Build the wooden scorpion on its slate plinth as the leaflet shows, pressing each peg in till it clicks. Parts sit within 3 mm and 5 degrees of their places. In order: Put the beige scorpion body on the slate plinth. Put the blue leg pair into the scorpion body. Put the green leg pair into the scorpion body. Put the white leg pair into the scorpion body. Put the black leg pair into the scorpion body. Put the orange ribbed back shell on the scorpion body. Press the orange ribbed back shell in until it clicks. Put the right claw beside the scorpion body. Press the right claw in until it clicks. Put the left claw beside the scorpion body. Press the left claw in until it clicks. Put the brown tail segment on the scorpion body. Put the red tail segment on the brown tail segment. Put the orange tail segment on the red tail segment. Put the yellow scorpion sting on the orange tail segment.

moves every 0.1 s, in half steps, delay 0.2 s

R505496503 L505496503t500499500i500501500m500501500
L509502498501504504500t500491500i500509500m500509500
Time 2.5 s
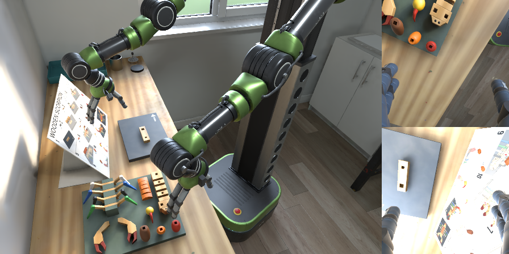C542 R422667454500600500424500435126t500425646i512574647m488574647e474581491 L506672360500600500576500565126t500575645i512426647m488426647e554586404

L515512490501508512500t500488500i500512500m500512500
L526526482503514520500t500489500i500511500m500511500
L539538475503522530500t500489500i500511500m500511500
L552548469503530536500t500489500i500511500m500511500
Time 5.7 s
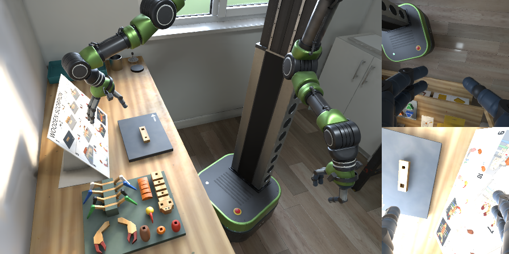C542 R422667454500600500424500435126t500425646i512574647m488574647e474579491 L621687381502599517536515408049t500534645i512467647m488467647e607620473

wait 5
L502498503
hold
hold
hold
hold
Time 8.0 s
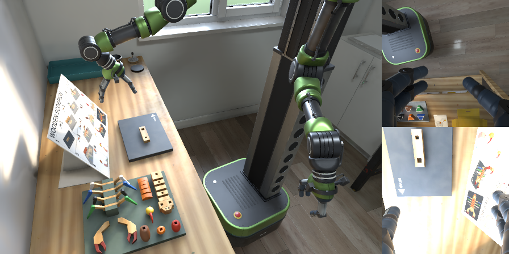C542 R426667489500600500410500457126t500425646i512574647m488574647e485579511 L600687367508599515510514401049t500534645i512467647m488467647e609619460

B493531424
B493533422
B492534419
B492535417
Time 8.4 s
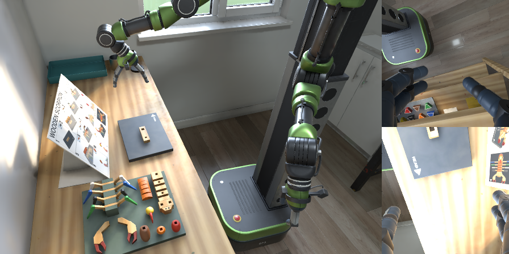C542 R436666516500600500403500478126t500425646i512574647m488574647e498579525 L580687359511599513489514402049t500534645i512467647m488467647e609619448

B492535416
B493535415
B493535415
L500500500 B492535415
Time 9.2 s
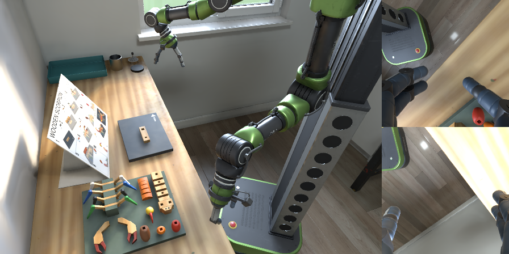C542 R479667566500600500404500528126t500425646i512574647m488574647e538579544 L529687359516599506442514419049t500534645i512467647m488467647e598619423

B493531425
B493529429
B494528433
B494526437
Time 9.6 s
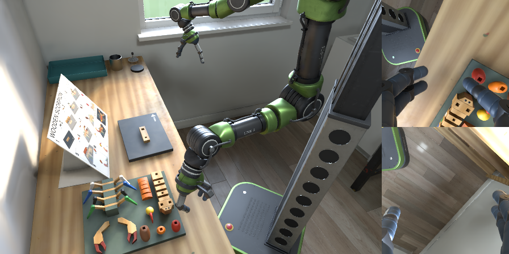C542 R507666581500600500413500549126t500425646i512574647m488574647e559579545 L507687368517599502425514435049t500534645i512467647m488467647e589619414

B494524442
B495521448
B495519454
B495517460
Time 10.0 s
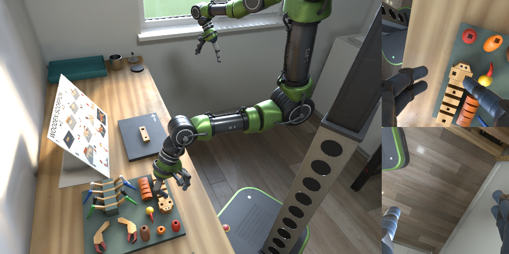C542 R531666588500600500424500565126t500425646i512574647m488574647e575579543 L490687379517599499414514451049t500534645i512467647m488467647e580619408

B496514465
B497511472
B498509479
B498506485
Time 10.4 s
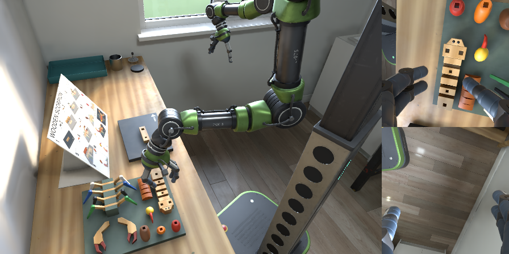C542 R548666590500600500433500574126t500425646i512574647m488574647e586579539 L481687387517599497409514462049t500534645i512467647m488467647e574619406

B499503492
hold
hold
hold
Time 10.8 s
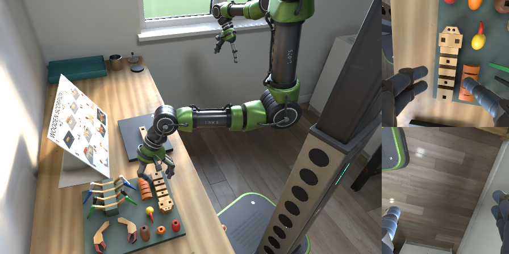C542 R554666590500600500436500577126t500425646i512574647m488574647e590579538 L478687391516599496407514466049t500534645i512467647m488467647e571619405

hold
hold
L503506500494500502500
L504512502487500505500
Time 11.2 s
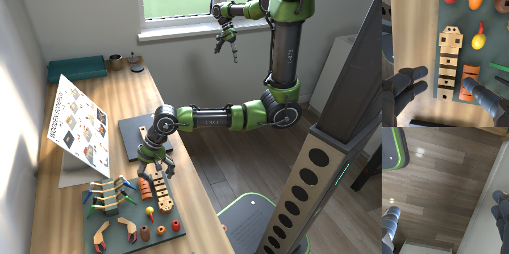C542 R554667590500600500436500577126t500425646i512574647m488574647e590580538 L478687391516599496407514466049t500534645i512467647m488467647e571619405

L508520507476500508500
L508526507470502511500
L508536507473502511500
L507544505477502510500
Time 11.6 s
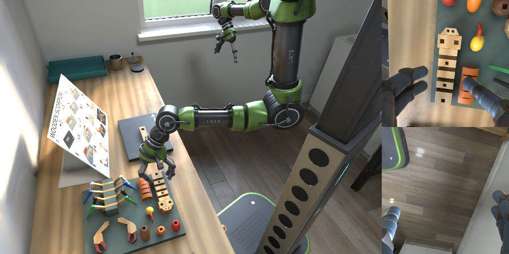C542 R554667590500600500436500577126t500425646i512574647m488574647e590580538 L479689392514598488407509465049t500534645i512467647m488467647e573619404

L505556503
L503564500
L502566499
L502564499
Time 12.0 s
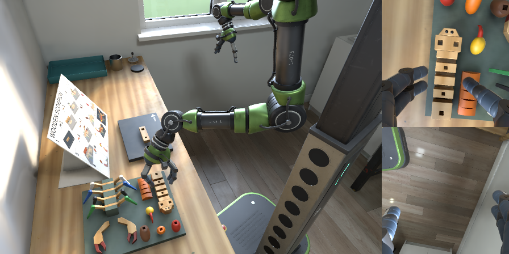C542 R554667590500600500436500577126t500425646i512574647m488574647e590580538 L479695392509597476406500465049t500534645i512467647m488467647e574619401

L502550499500500500500
L502536499
L502520499
L502510499
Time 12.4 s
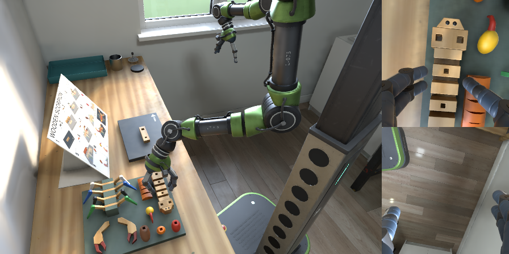C542 R554667590500600500436500577126t500425646i512574647m488574647e590580538 L479706392509597475406500465049t500534645i512467647m488467647e571620401

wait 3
Lt500501500
Lt500495500i500505500m500505500
hold
Lt500495500i500505500m500505500
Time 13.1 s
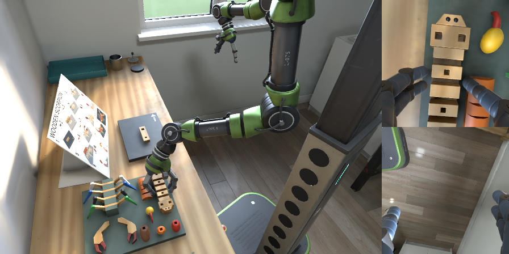C542 R554667590500600500436500577126t500425646i512574647m488574647e590580538 L479708392509597476406500466049t500534645i512467647m488467647e570620401

Lt500495500i500505500m500505500
Lt500495500i500505500m500505500
Lt500499500i500505500m500505500
Lt500493498i500505499m500505499
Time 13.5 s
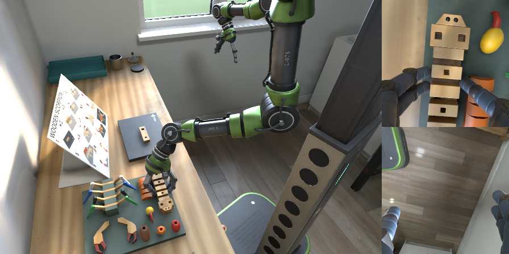C542 R554667590500600500436500577126t500425646i512574647m488574647e590580538 L479708392509597476406500466038t500528646i512473647m488473647e570620401

L502500499t500480492i500515495m500515495
Lt500468485i500524491m500524491
Lt500467484i500526490m500526490
Li500527490m500527490
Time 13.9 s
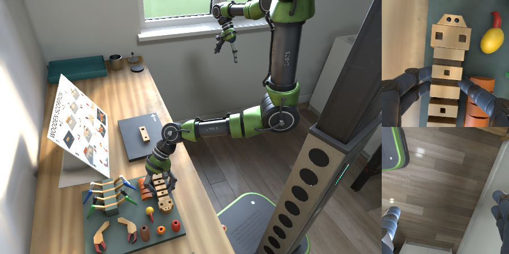C542 R554667590500600500436500577126t500425646i512574647m488574647e590580538 L479708392509597476406500465033t500526645i512475646m488475647e570620401

Lm500527489
L502490499
L502476499
L501460502500494500500
L501448507500484500500
L499448518500462500500
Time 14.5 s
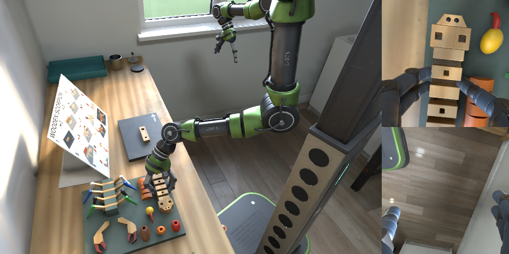C542 R554667590500600500436500577126t500425646i512574647m488574647e590580538 L479707392509597476406500465032t500524644i512475646m488475646e570620401

L496452534500436500500
L493462549500412500500
L491470560500396500500
L491476570500388500500
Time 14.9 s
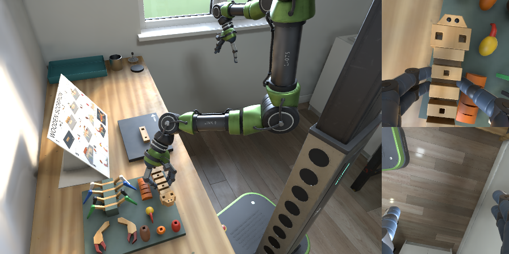C542 R554666590500600500436500577126t500425646i512574647m488574647e590580538 L479700395513597478414500449032t500524644i512475646m488475646e568620400

L493482579499386498500
L488486588500386500500
L480490594504388502500
L459496603510392510500
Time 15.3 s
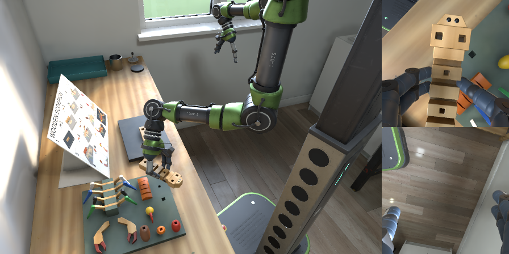C542 R554667590500600500436500577126t500425646i512574647m488574647e590580538 L478696406522597489457500410032t500524644i512475646m488475646e554622402

L433502613518398519500
L418506620523398523500
L416504624527396522500
L427498621527392515500
